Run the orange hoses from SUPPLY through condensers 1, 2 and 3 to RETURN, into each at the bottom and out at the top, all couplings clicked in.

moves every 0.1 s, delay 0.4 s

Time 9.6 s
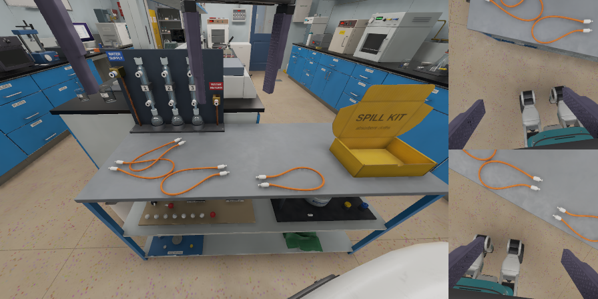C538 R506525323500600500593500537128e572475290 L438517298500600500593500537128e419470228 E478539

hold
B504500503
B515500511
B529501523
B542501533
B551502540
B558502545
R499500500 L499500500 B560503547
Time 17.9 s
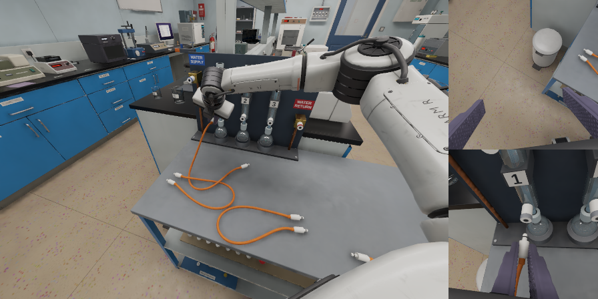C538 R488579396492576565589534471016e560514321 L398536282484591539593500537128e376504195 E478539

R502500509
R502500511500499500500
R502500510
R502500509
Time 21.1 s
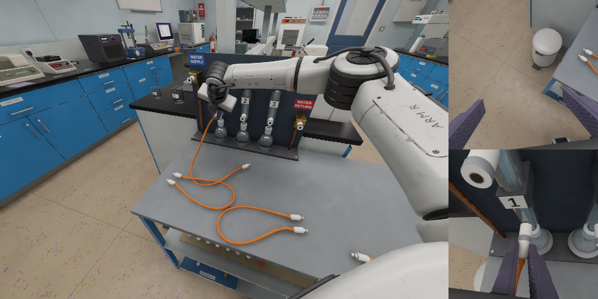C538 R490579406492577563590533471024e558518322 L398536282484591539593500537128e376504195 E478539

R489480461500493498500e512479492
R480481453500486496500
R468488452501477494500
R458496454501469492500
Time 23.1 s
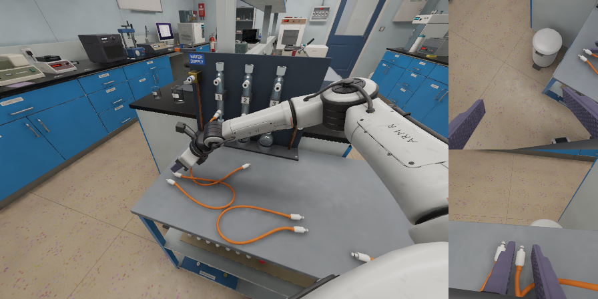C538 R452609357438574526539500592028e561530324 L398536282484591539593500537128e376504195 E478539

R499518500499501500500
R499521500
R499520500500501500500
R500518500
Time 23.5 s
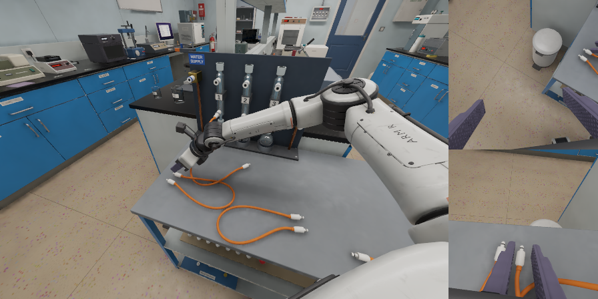C538 R452609357438574526539500592028e561530324 L398536282484591539593500537128e376504195 E478539

R500516500
R500509501
hold
R501501500
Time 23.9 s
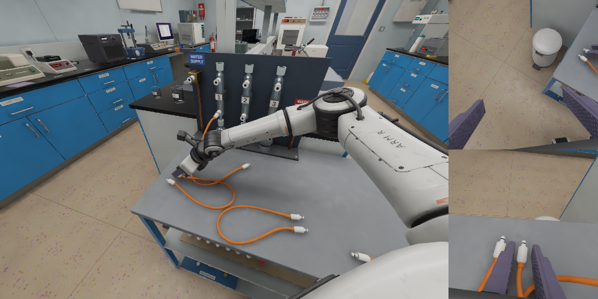C538 R451617357439574526540500592028e559535324 L398536282484591539593500537128e376504195 E478539

R500501500500500500473
hold
hold
hold
R500501499
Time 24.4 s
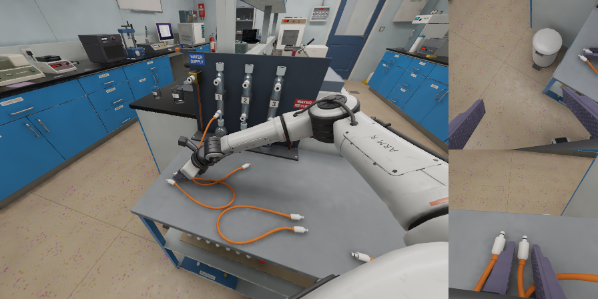C538 R451621357439574527540500592028e558538325 L398536282484591539593500537128e376504195 E478539

hold
hold
hold
R501486500500501500500e501487500 Le500500501
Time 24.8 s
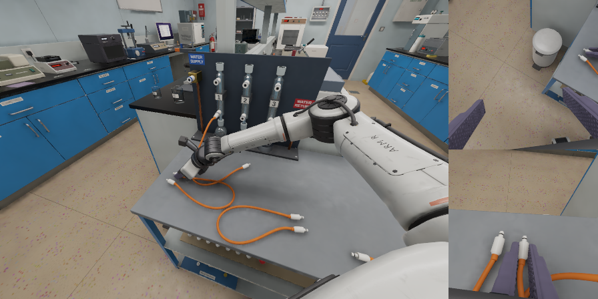C538 R451621357439574527540500592015e559538325 L398536282484591539593500537128e376504195 E478539

R505471501500503500500
R517459506500511500500
R530457509500520500500
R542459513501528501500
R549464515501533501500
R552467516501536501500
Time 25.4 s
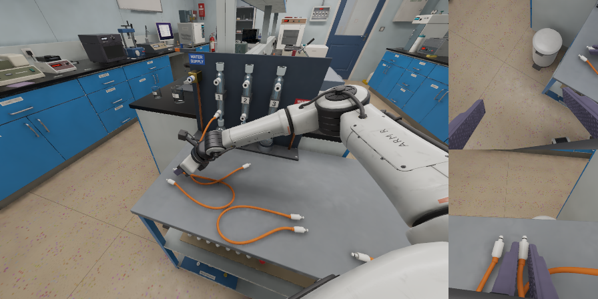C538 R453613358440574530544500590015e560534324 L398536282484591539593500537128e376504195 E478539

R553468517501536500500
R553469517501536500500
R554471516502536500500e500482496
R557476516502537499500
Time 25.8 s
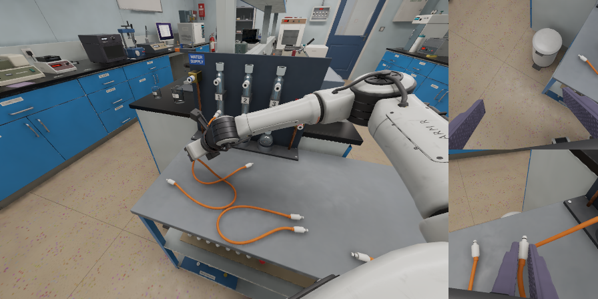C538 R472596363457573553578500563015e572527322 L398536282484591539593500537128e376504195 E478539

R556481518501536499500
R546490526501529499500
R535497532501522499500
R523501532501514500500
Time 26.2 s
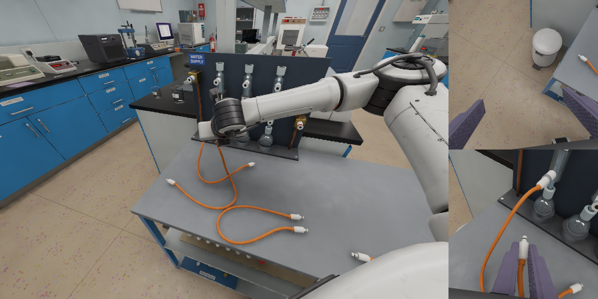C538 R495583370490571570599501514015e576520320 L398536282484591539593500537128e376504195 E478539

R514500528501508500500
R506500517500504500500
R501500506
hold
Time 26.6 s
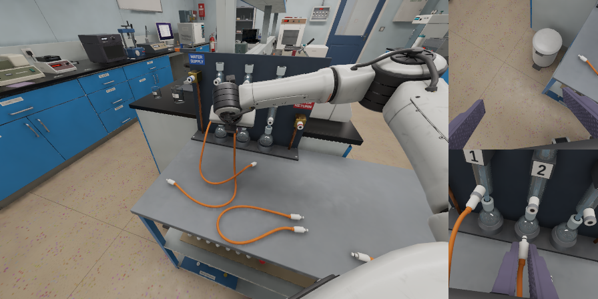C538 R514579382518570569597500474015e574518320 L398535282484591539593500537128e376504195 E478539

hold
hold
hold
hold
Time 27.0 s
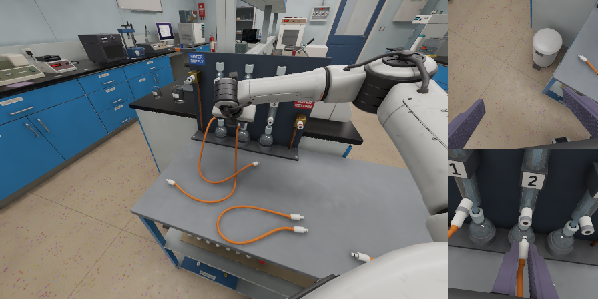C538 R516579388522570568595500469015e572519321 L398535282484591539593500537128e376504195 E478539

R501499504
R502498508
R503498510501500500500
R503498510
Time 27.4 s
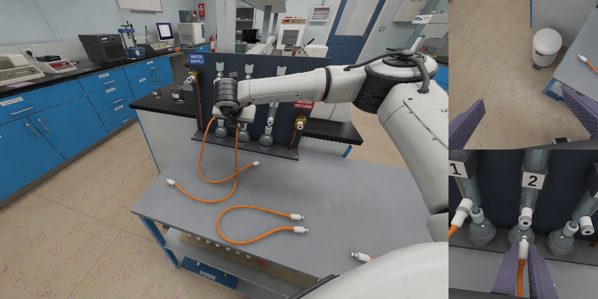C538 R516579388522570568595500469015e572519321 L398535282484591539593500537128e376504195 E478539

R503499509
R502500509
R502500509
R502500509
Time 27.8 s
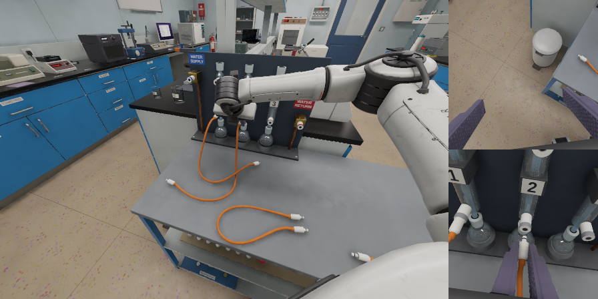C538 R517579391522570568595500469015e572519321 L398536282484591539593500537128e376504195 E478539

R504499510
R504499512502500499500
R505499515
R506499517
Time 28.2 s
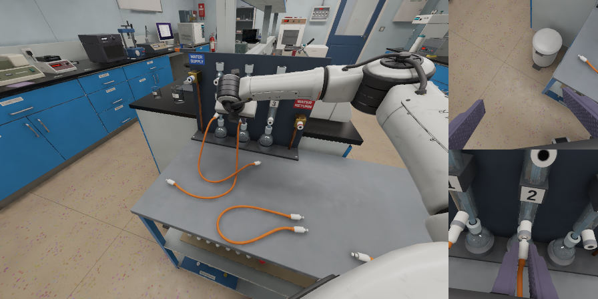C538 R518579395522570568595500469015e572520321 L398536282484591539593500537128e376504195 E478539

R505499516503500500500
hold
hold
R502499506502500500500
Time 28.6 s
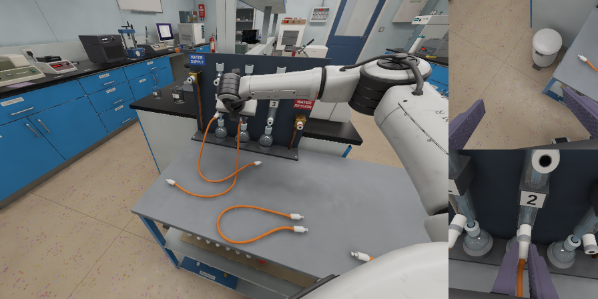C538 R519579398522570567595499469015e571520322 L398535282484591539593500537128e376504196 E478539

R500500500501500500521
R500500499
R500500499
hold
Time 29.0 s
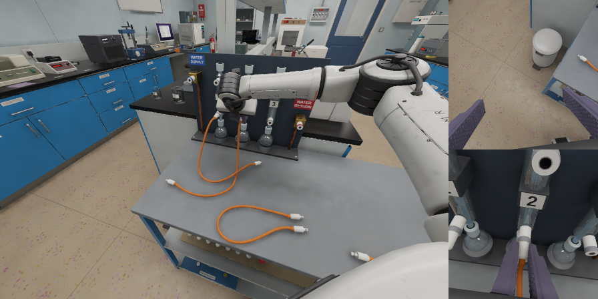C538 R519579398522571567595499469015e571521322 L398535282484591539593500537128e376504196 E478539

hold
hold
R499498498500500500507
R496491487
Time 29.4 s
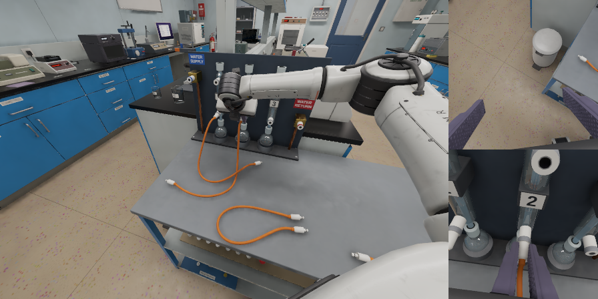C538 R519579398522570568595499469024e572520321 L398536282484591539593500537128e376504195 E478539

R495484474499500500500
R505479463497502501500
R519481457494504502500
R534500463490506503500
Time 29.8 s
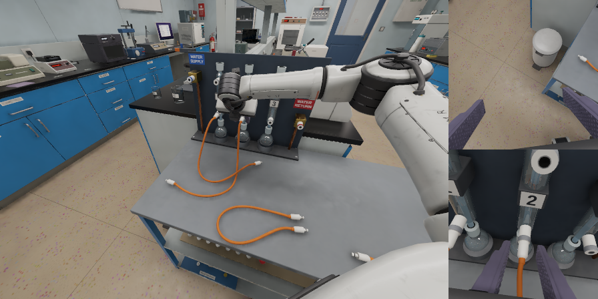C538 R519578396522570568595499469043e572520321 L398536282484591539593500537128e376504195 E478539

R542524474487508505500e535508490
R534546485487509506500e526515494
R520559492488508505500
R510561495490506504500
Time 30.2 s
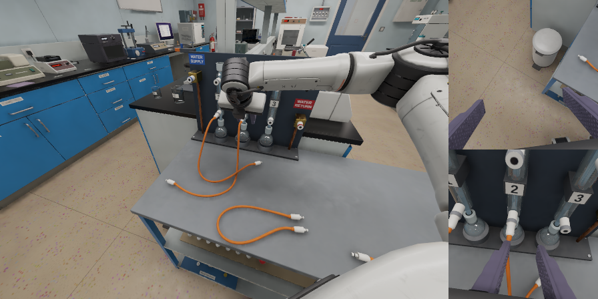C538 R523570381523574563594500466043e578516319 L398536282484591539593500537128e376504195 E478539

R506555497493505504500
R504545499496503503500
R502535500497501502500
R500519500
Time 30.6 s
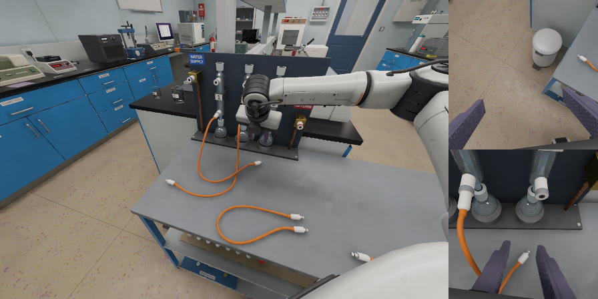C538 R535591374523586545590500455043e589522316 L398536282484591539593500537128e376504195 E478539

R499505500
hold
hold
R501508501503505498500
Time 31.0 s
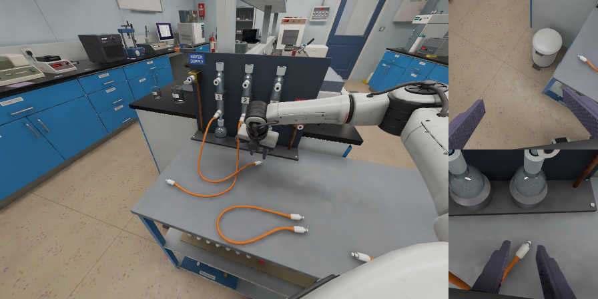C538 R537609374521590539588500452043e589530318 L398536282484591539593500537128e376504195 E478539

R503517502505510497500
R502521502504508497500
R501520501
R500519500501501500500
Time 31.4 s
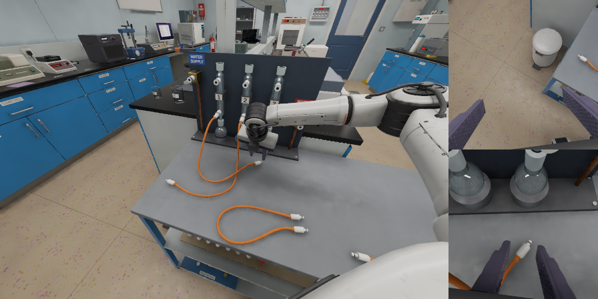C538 R537610374522589539587500451043e589531318 L398536282484591539593500537128e376504195 E478539

R500517500
R500510500
hold
hold
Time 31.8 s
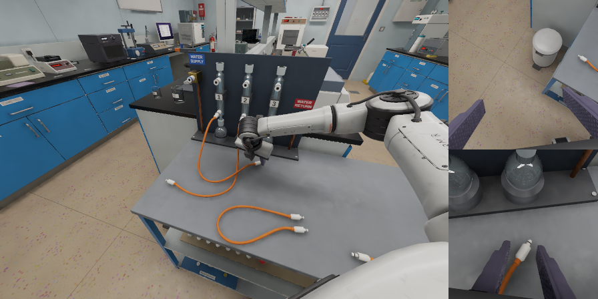C538 R538619375529587541582500443043e584534320 L398536282484591539593500537128e376504195 E478539

R500502500500500500460
R500502500500500500460
R500502500500500500460
hold
R500502500499500500476
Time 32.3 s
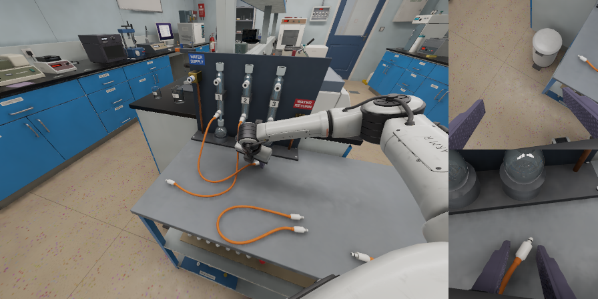C538 R538622375529586541582500443043e583536320 L398536282484591539593500537128e376504195 E478539

hold
hold
hold
hold
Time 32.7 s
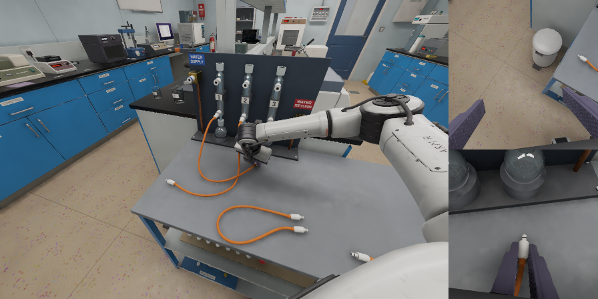C538 R537622375529586542582500443016e583537321 L398536282484591539593500537128e376504195 E478539

hold
R495490492
R488477484500500500500e498485500
R481462479501499501500
R476453477502499502500
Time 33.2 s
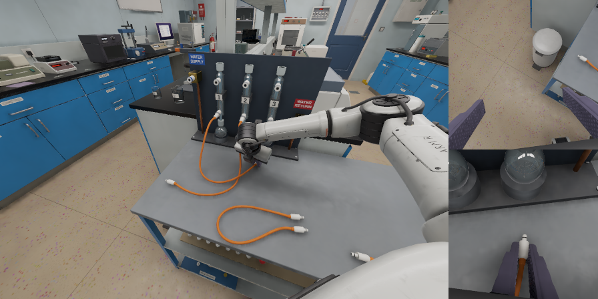C538 R537622375529586541582500443015e583536321 L398536282484591539593500537128e376504195 E478539

R470448485504498503500
R466446496506497505500
R463446503508497506500
R463447506509496507500
